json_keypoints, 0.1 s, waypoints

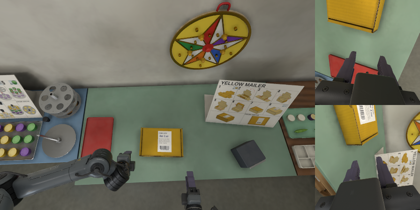R 161 -150 147, 87 -2 -50, 50 -1 87, 40. L 239 142 154, 31 0 -95, -95 2 -31, 50. Base. Head 0 69. Camera 216 0 937, 36 0 -93, 0 -100 0
{"right": {"points": [56.5, -148.1, 207.0, 145.7, -149.9, 121.4, 175.4, -150.4, 173.2]}, "left": {"points": [201.6, 142.3, 268.4, 205.9, 142.7, 143.4, 272.5, 141.0, 165.4]}, "base": [0.0, 0.0, 0.000], "head": [0.001, 1.199]}

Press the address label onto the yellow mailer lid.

{"done": true}
